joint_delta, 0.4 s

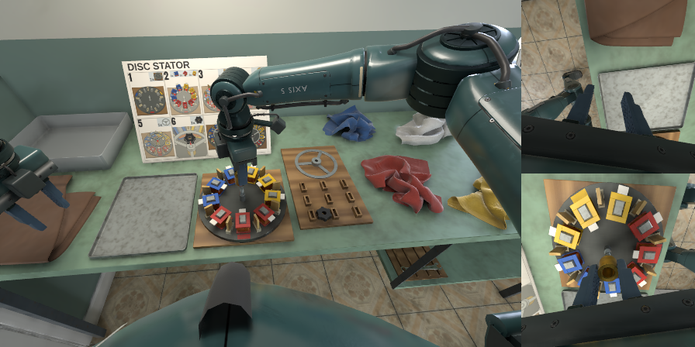R joints 99 10 -107 82 -78 76 -36, 480 0 121, 0 0 -100, -97 -25 0, 27. L joints 91 77 -91 114 -90 90 -75, 393 364 148, 1 0 -100, 93 -37 1, 41. Torso joints 379. Base. Camera 109 -9 508, 69 -7 -72, -11 -99 0

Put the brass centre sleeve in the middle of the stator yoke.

R481497490494486484500489 B500500500
